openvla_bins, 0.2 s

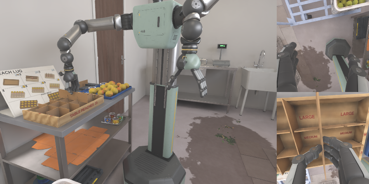R -453 -1 1093, -2 92 40, 36 -36 86, 0, tips 0 -9 144, 23 6 146, 0 6 146, -23 6 147. L 197 -11 665, -2 96 27, -81 -17 55, 126, tips 0 76 145, 23 -74 147, 0 -74 147, -23 -74 147. Base. Camera 421, 2 -96 -27

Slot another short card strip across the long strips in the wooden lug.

128 134 130 128 128 128 0 128 128 128 128 128 128 128 128 128 128 128 128 128 128 128 128 128 128 255 128 128 128 128 128 128 128 128 128 128 128 128 128 128 128
